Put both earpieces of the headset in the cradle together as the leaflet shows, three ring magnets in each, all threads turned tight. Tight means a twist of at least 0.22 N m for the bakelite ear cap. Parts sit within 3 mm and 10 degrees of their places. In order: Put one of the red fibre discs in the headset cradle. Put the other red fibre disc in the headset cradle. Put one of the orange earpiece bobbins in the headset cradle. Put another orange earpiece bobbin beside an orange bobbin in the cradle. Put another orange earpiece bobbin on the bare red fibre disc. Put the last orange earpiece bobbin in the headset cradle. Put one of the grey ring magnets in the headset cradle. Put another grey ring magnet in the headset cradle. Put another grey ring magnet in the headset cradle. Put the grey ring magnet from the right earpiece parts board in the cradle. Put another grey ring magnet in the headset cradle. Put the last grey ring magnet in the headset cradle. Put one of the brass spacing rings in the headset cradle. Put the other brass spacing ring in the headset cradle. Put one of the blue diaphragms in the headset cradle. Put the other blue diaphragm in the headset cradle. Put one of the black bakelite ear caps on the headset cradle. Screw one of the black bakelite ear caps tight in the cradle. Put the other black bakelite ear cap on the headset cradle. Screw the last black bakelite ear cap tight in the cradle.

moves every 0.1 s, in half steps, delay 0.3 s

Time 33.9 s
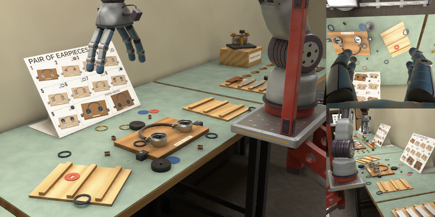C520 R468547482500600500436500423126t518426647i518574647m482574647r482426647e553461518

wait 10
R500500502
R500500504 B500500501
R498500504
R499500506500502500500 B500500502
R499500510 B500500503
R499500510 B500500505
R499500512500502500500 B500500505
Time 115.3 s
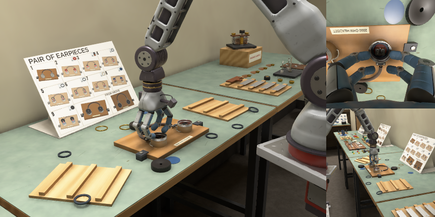C520 R489614516500600500436500423038t518472631i518526631m482521629r482479629e535472492

Rt500498502i500498500m500500501r500500501
Rt500500501i500494498m500497499r500503499
Rt500501500i500499500m500501500r500499500
R500500500
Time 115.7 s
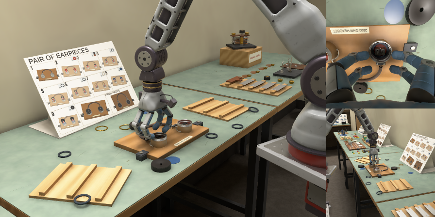C520 R489614516500600500436500423045t518470631i518530630m482528630r482472630e535472492

R502494502t500502499
R508486503i500500501m500500501r500500501
R529478511m500499500
R555472522t500501500i500499500
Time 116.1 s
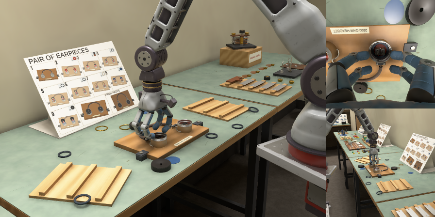C520 R489613516500600500437500423042t518471631i518528630m482529630r482472630e536472492

R584476535500498500500
R603486543500496500500
R612498546500496500500
R613510544500496498500
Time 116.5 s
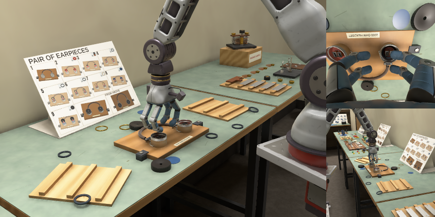C520 R498608520500600500437500423040t518472630i518528631m482528631r482472631e541468492

R609522542500496498500
R601532539502496498500
R582542531
R559546524500498500500
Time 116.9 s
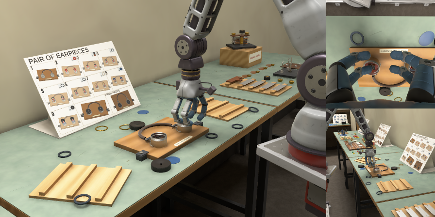C520 R522609529500600499439499421040t518472630i518528631m482528630r482472631e554464497

R532540515
R515530506
R504518502
R502508500
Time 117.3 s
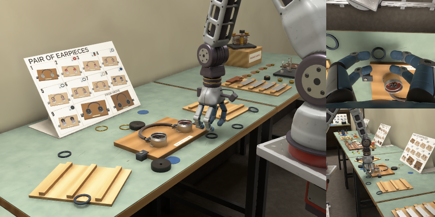C520 R538619536499600499441499420040t518472630i518528631m482528630r482472631e559468509

hold
hold
hold
hold
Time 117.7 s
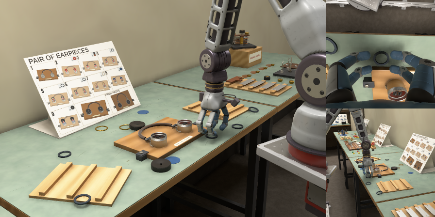C520 R539621536500600499441499420040t518472630i518528631m482528630r482472631e558469511

hold
R498502500
R498506500
R498508500
R498508500
R498510498
R500510498
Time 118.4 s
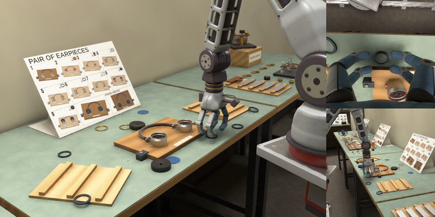C520 R538622536500600499441499420040t518472630i518528631m482528630r482472631e557470512

R500510500
R500508500
R500508500
R500508500
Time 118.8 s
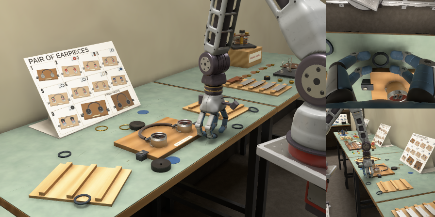C520 R538624536500600499441499420040t518472630i518528631m482528630r482472631e556471513

R500510500
R500510500
R500498500
hold
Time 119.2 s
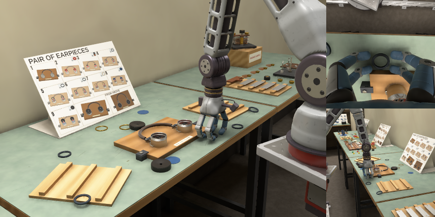C520 R538626536500600500441499420040t518472630i518528630m482528630r482472630e555473514

hold
R500502500
hold
hold
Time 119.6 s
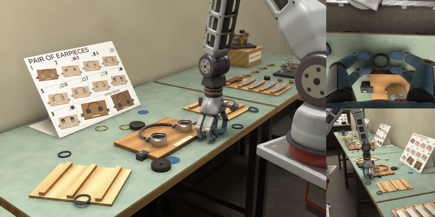C520 R538626536500600500441499420040t518472630i518528630m482528630r482472631e555472514

Rt500502500i500497500m500498500r500503500
Rt500506500i500494500m500494500r500506500
Rt500509500i500491500m500491500r500510500
Rt500510500i500489500m500489500r500511500
Rt500508500i500495500m500495500r500505500
Rt500495499i500499499m500499499r500501499
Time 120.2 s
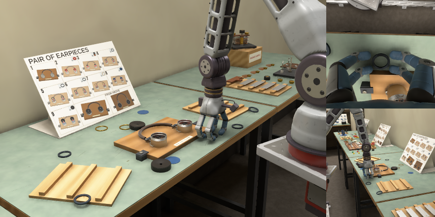C520 R538626536500600500441499420035t518474630i518525630m482526630r482475631e555473514

Rt500497498i500496497m500496497r500504497
hold
Ri500497499m500497499
Ri500497499r500504498
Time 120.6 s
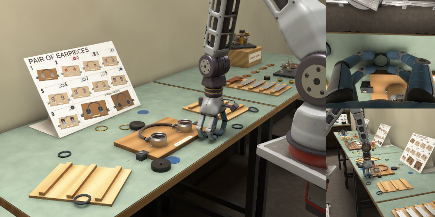C520 R538626536500600499441499420026t519479631i518520631m482521631r482480631e555473514

hold
hold
hold
hold
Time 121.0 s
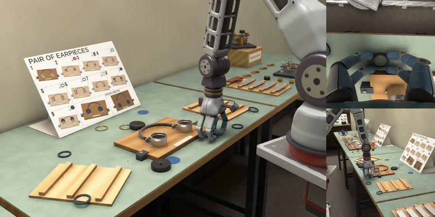C520 R538626536500600500441499420027t518478630i518520630m482519630r482480631e555473514

R500494500
R498484500
R494460503
R487438505500502500500
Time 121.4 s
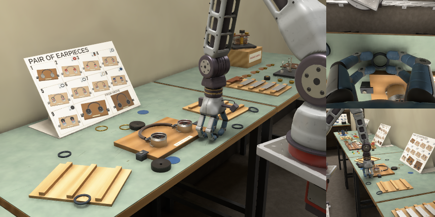C520 R538625536500600499441499420027t518478630i518520630m482519630r482480631e555472514

R467420512
R444418518500504500500
R424434524500504500500
R412456528500504498500
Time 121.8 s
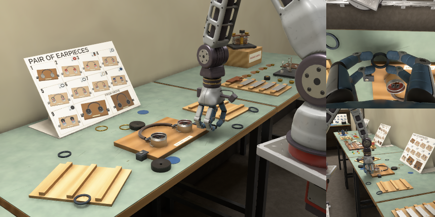C520 R534613537499600500440499420027t518478630i518520630m482519630r482480631e560465506

R416480525500504498500
R430498520
R451510513
R473512507
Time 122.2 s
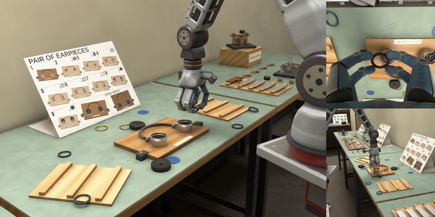C520 R519603542500600500438500422027t518478630i518520630m482519630r482480631e558464501

R488510501
R496504500
hold
hold
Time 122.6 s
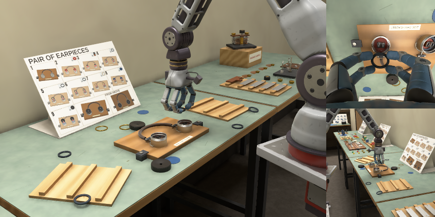C520 R510605544501600500437500422027t518478630i518520630m482519630r482480631e551468503

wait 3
R504502498
R507506493
R515512486
R520520482
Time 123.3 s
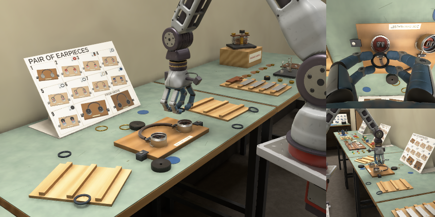C520 R510605544500600500437500422027t518478630i518520630m482519630r482480631e551468503

R518528484
R515532488
R508526495
R504518498
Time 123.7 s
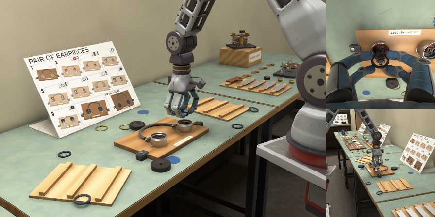C520 R513608541500600500437500422027t518478630i518520630m482519630r482480631e551468503

R500512500
R500506500
hold
Rr500504499
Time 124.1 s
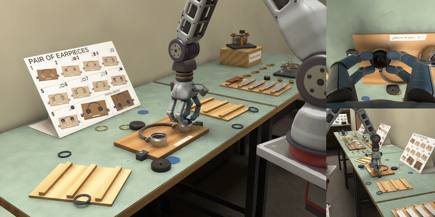C520 R515614540500600500437500422027t518477630i518520630m482519630r482480631e549470506

Rt500499500i500499499m500501499r500502499
Rt500499501i500502500m500504500r500498500
Rt500498501i500504500m500506501r500496500
Ri500504500r500495500
Rr500497500
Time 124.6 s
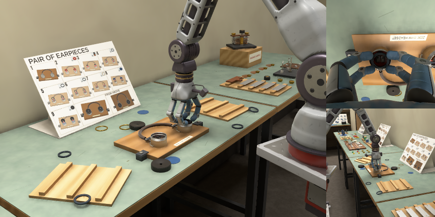C520 R515614540500600500437500422027t518477630i518520630m482519630r482480630e549470506

hold
hold
hold
hold
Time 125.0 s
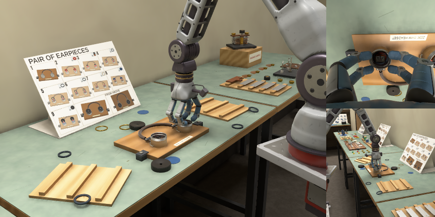C520 R515614540500600500437500422033t519475631i518524630m482524630r482476630e549470506

R502494500t500499500i500501500m500503500r500498500
R506488503
R529480511i500501500m500502500
R556478518
R581484527m500499500
R600496533
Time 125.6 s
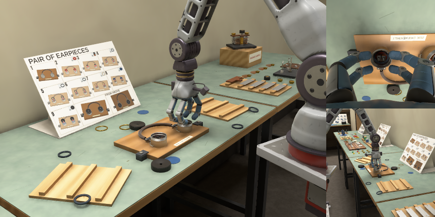C520 R517611541500600500437500422035t519475631i518525630m482526630r482474630e552469505

R609506537
R608514535
R604524533
R598530532
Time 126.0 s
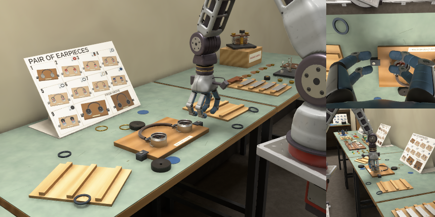C520 R535609547500600500437500422035t519474631i518525630m482526630r482474630e561466507

R581536527
R560538520
R538534512
R519526506
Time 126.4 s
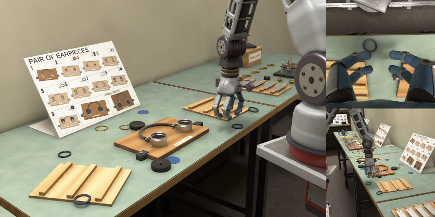C520 R558616555500600500437499422035t519474631i518525630m482525630r482474630e573468518

R506514501
R500506500
hold
hold
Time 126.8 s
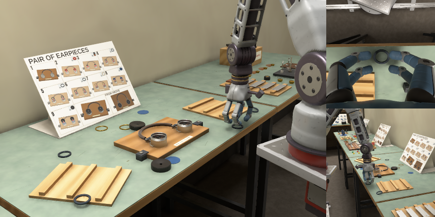C520 R564622556500600500437500422035t519474631i518525630m482525630r482474630e575471523

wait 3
R500502500
R498506498
R498508498
R498510498
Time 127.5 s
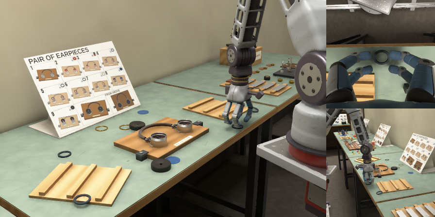C520 R564622556500600500437500422035t519474631i518525630m482525630r482474630e575471523

R498510498
R498510500
R500508500
R500508500
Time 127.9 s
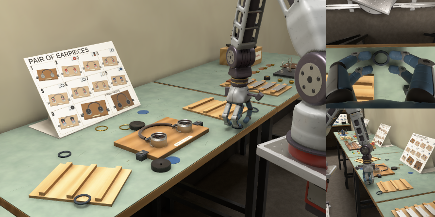C520 R563623556500600500437500422035t519474631i518525630m482525630r482474630e574472524

R500508500
R500510500
R500500500
Rm500501501r500500501
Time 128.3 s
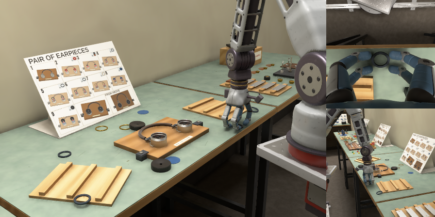C520 R563625556500600500437500422035t519474631i518525630m482525630r482474630e573474526

hold
hold
hold
hold
